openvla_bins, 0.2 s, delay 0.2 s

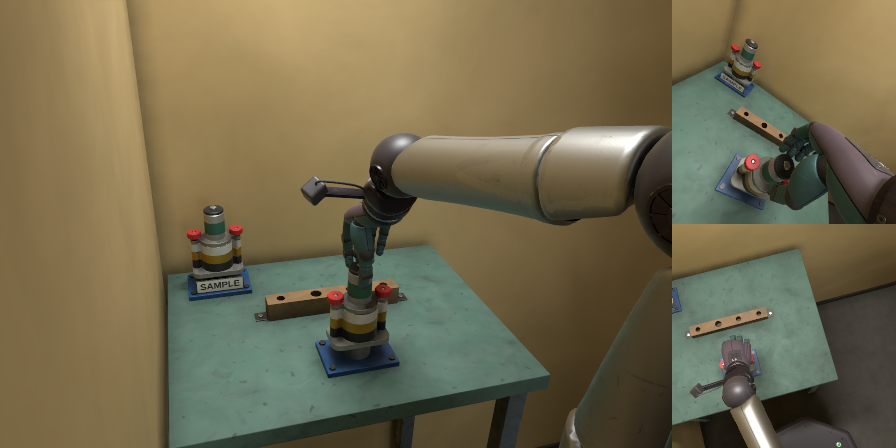R 34 69 826, -3 90 43, -21 -43 88, 46, tips 15 16 124, 21 77 125, 4 77 125, -12 78 122, -27 80 110. Base. Camera 585, 2 -90 -43

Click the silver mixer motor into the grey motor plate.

129 123 126 128 128 128 122 128 128 128 128 128 128 128 128 128 128 128 128 128 128 128 128 128 128
